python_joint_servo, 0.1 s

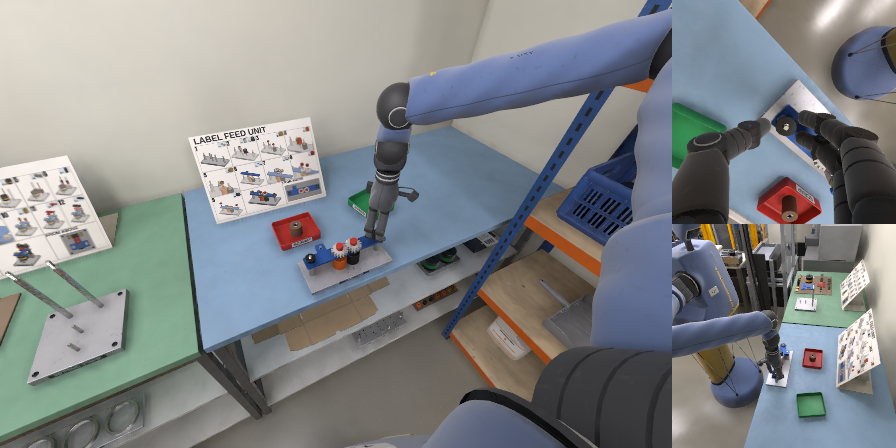R joints 117 53 -125 122 -71 6 18, 631 -331 107, 0 0 -100, -74 67 0, 34, tips 0 -29 177, 15 27 178, -15 27 178. Torso joints 704. Base. Camera 134 -33 674, 68 -22 -70, -32 -95 0
arm.servo_j([2.035, 0.930, -2.176, 2.136, -1.239, 0.110, 0.308])
arm.gripper.move(0.034)
arm.move_thumb(0.000, -0.029, 0.177)
arm.move_index(0.015, 0.027, 0.178)
arm.move_middle(-0.015, 0.027, 0.178)
torso.move(0.704)
base.move(0.000, 0.000, 0.000)

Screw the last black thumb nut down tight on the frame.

arm.servo_j([2.050, 0.918, -2.198, 2.135, -1.225, 0.118, -0.118])
arm.move_thumb(0.000, -0.028, 0.177)
